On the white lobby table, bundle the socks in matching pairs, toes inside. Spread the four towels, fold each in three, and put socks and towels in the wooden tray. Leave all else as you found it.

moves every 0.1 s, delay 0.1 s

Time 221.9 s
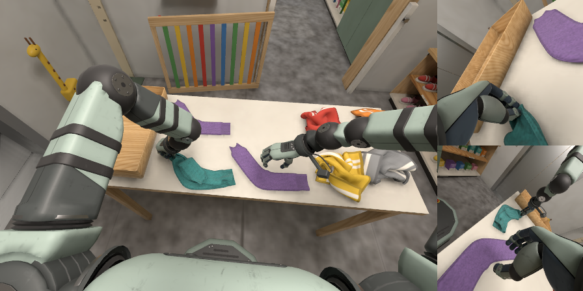C559 R546648320500600500402500518040t513513604i518565605m504566605r489566602e598545282 L453671343506600497588493453000t512468605i518457606m503458605r489455602e450563313 E505558

Lt501489496i499505498m501503498r500506500
Lt503475491i498510495m501508496
Lt505465484i498515492m502510494
Lt505464483i497516491m502511494
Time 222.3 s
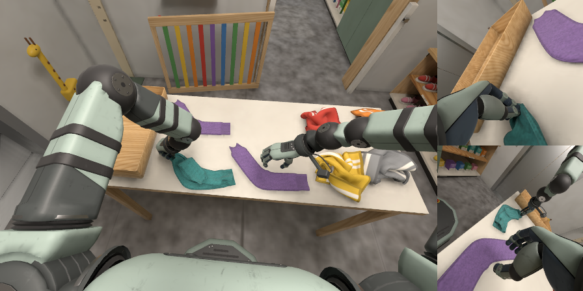C559 R546648320500600500402500518040t513513604i518565605m504566605r489566602e598545282 L453671343506600497588493453000t511466606i518462604m503460606r489461602e450563313 E505558

Lt506470484
hold
hold
hold
L500495499500501500500
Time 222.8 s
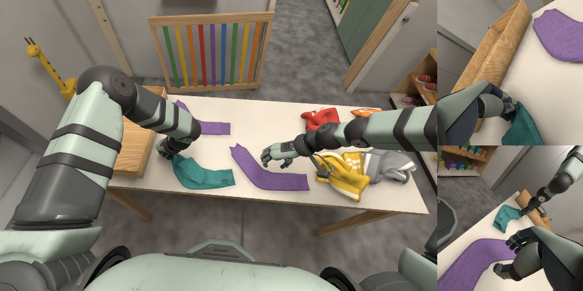C559 R546648320500600500402500518040t513513604i518565605m504566605r489566602e598545281 L453671343506600496588493453000t511455603i518462604m503463604r489462602e450563313 E505558

L501489500500502501500
L501486501501503501500
L501486500501503500500
L500487500501503500500t505476486
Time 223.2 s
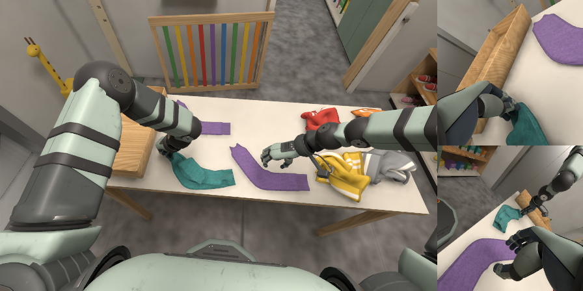C559 R546648320500600500402500518040t513513604i518565605m504566605r489566602e598545281 L453667344505600497587494451000t511455603i518462604m503463604r489462602e450560313 E505558

L501486500501503501500
L502487499500504501500
L503487498500504501500t502508502i500497501m500495501r500496500
L504488497501503502500
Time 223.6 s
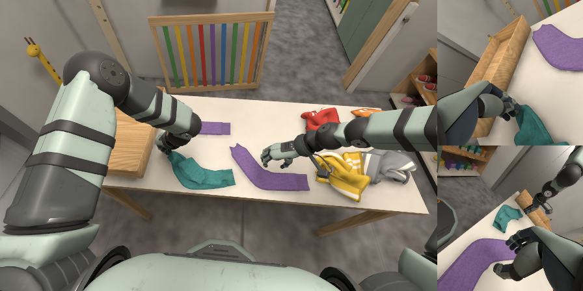C559 R546648320500600500402500518040t513513604i518565605m504566605r489566602e598545281 L454662344504600497585495447000t511455603i518462604m503463604r489462602e450555312 E505558

L504488497502503502500
L504488497501504502500t501502500i499502499m501499500
L504488498501504501500m500499500e500494498
L504488498501503501500t500505501i500499501m500498501
